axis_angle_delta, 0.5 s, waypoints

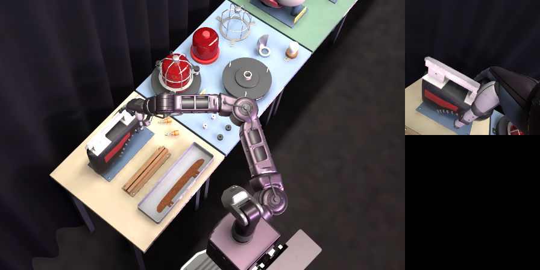R 632 -47 302, 6 30 -95, 99 13 10, 61, tips 13 -11 103, 13 89 103, 5 36 64, -8 34 55, -18 33 50. Base. Camera -134 424 1922, 30 -34 -89, -69 -72 4

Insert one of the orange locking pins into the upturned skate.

position: -1.9 -4.1 -2.9; rotation: 0.51 0.25 -0.82 6.1; gripper: 3.0; thumb: 0.0 2.1 0.1; index: 0.0 -2.3 0.2; middle: 0.0 0.0 -0.1; ring: 0.0 0.0 0.0; little: 0.0 0.0 0.0
base: 0.0 0.0 0.0
